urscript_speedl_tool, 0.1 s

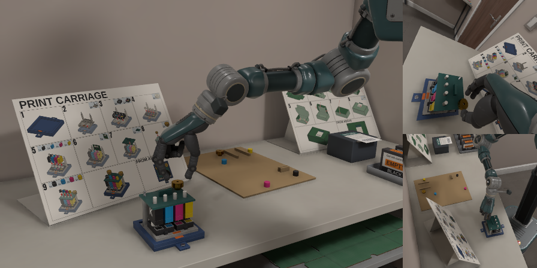R -48 325 865, 0 100 0, -100 0 1, 31, tips 15 24 124, 24 70 126, 6 70 125, -10 40 66, -21 39 60. Base. Camera 445, 0 26 97, 100 -1 0

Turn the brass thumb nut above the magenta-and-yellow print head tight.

speedl(in_tool([0.008, 0.001, 0.042, 0.01, 0.00, -0.08]), a=5)
rq_move(172)
set_thumb([0.000, 0.000, 0.000])
set_index([0.000, 0.000, 0.000])
set_middle([0.000, 0.000, 0.000])
set_ring([0.000, 0.000, 0.000])
set_little([0.000, 0.000, 0.000])
set_base([0.000, 0.000, 0.00])
